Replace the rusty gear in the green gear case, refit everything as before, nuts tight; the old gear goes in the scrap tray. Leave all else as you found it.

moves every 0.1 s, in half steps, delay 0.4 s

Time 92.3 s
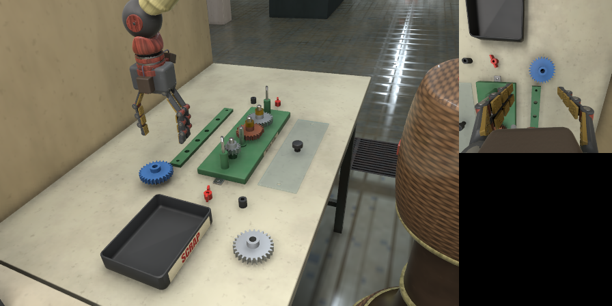C534 R454611450499600500406499535101e537477429

R603498562500506498500
R603500564500506498500
R603504562500504498500
R596510559500504498500
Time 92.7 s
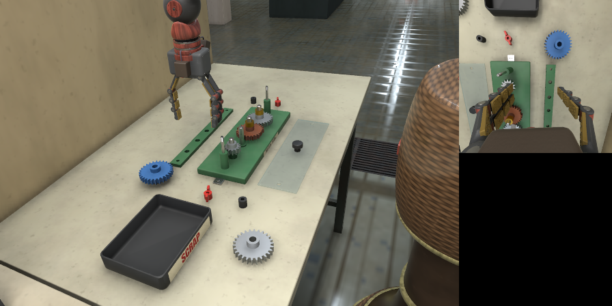C534 R472610461499600500407499538101e547467436

R582518550
R556534534
R527548516
R507550504
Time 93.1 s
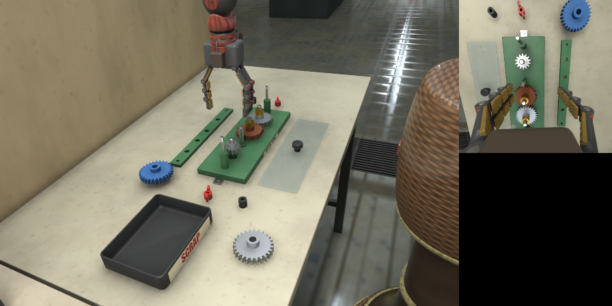C534 R495610475499600500409500541101e557461444

R500540500502502500500
R502526498
R504514499
hold
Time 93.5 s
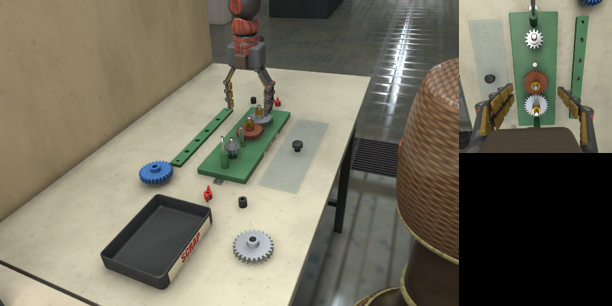C534 R507617482500600499409500542101e560463450

hold
R502498500
hold
hold
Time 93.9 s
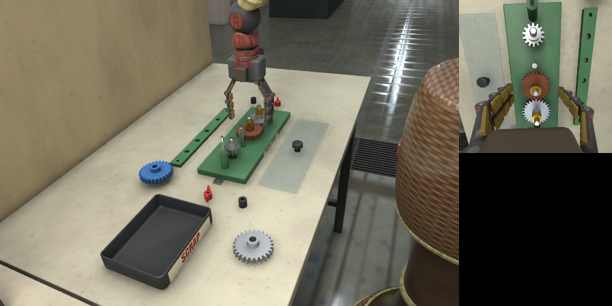C534 R507624482500600500410500543101e557467451

hold
R502496502500500500460
R501496504498500500460
R501496504498500500460
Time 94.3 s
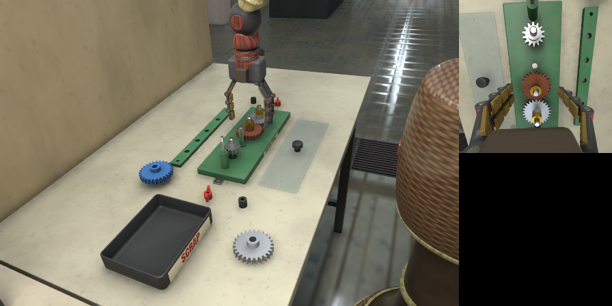C534 R507625482500600500410500543101e557468451

hold
R502496500502500500460
R504496501502500500460
R504496501500500500460
